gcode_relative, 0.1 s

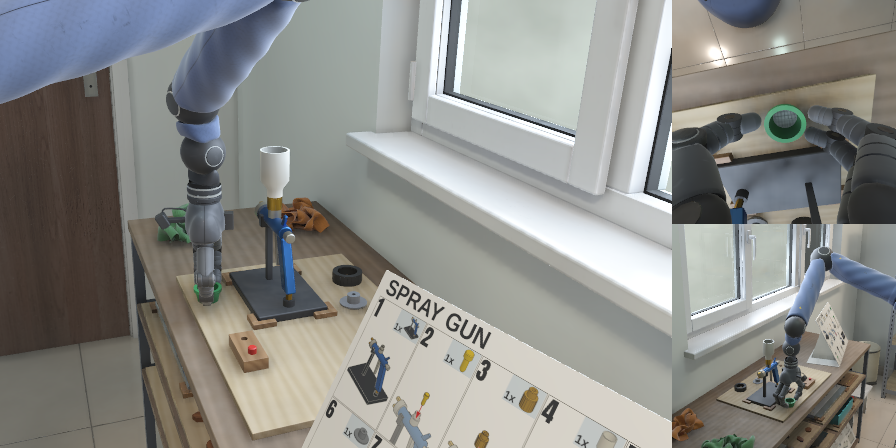R 641 13 32, 0 1 -100, 45 89 0, 56, tips 0 -40 165, 15 39 167, -15 39 166. Camera 152 -1059 603, 55 76 -35, 82 -58 3

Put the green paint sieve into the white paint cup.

G91 G1 X0.0 Y0.0 Z0.0 A0.0 B0.0 C0.0 S46.5
M100 (thumb) 0.0 1.5 -2.5
